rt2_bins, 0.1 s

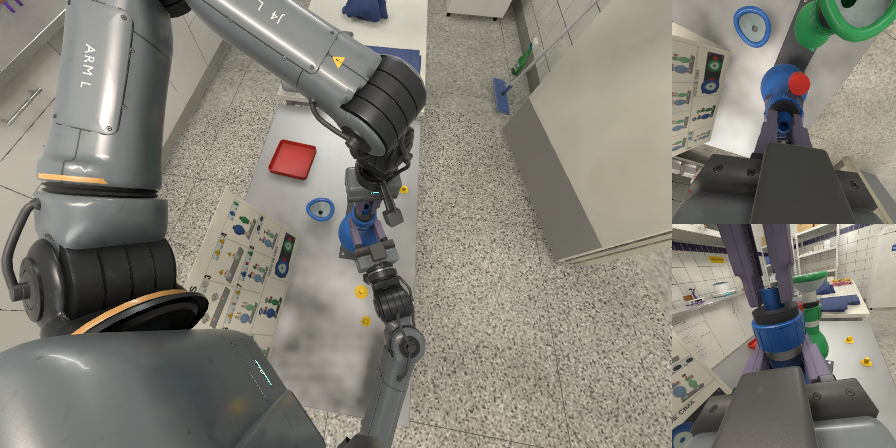R 406 183 953, 42 91 0, 91 -42 0, 47. L 405 183 1027, 0 0 -100, 82 -58 0, 21. Base. Head 49 67. Camera 198 44 1506, 25 29 -92, 76 -65 0

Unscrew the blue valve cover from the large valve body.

0 128 128 128 128 128 128 156 128 128 128 128 128 170 255 128 128 128 128 128
